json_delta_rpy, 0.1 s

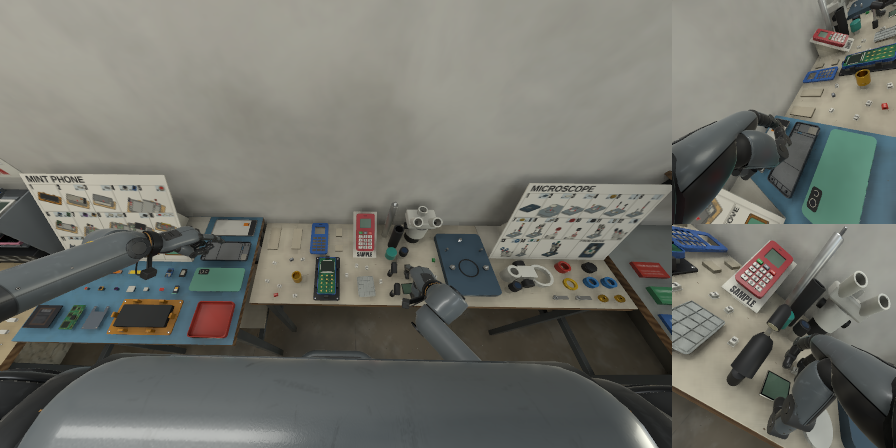R 378 -246 11, -1 1 -100, 100 -3 -1, 27, tips 17 17 107, 27 76 109, 6 44 75, -13 40 67. L 424 416 140, 1 0 -100, -83 56 -1, 0, tips 35 -77 95, 30 -110 121, 6 -40 65, -13 -37 59. Base. Camera 121 1 757, 56 1 -83, 2 -100 0

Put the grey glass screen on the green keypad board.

{"right": {"position": {"x": 0.5, "y": 0.0, "z": -2.5}}}
